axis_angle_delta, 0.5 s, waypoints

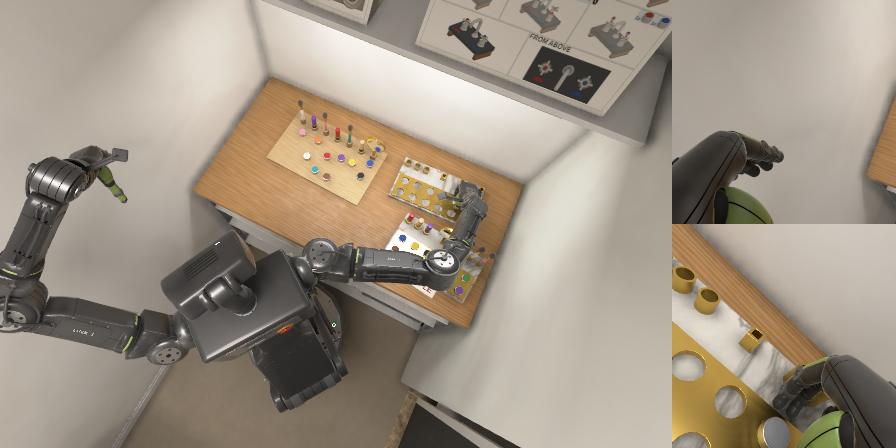R 66 -796 45, 1 0 -100, 68 -73 1, 41, tips 15 19 124, 24 74 125, 6 75 125, -10 41 61, -22 39 57. L 399 128 535, 0 0 -100, -100 0 0, 96, tips 15 12 123, 21 -106 124, 4 -106 125, -13 -107 122, -28 -104 102. Base. Camera -180 -152 1304, 28 -15 -95, -48 -88 0

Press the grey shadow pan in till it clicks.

right position: -1.8 2.1 0.9; rotation: 0.74 0.67 0.00 6.8; gripper: 4.1; thumb: 0.0 0.0 0.0; index: 0.0 0.0 0.0; middle: 0.0 0.1 0.0; ring: 0.0 0.0 0.4; little: 0.0 0.0 0.3
left position: 0.0 0.0 0.0; rotation: 0.04 1.00 -0.06 0.1
base: 0.0 0.0 0.0
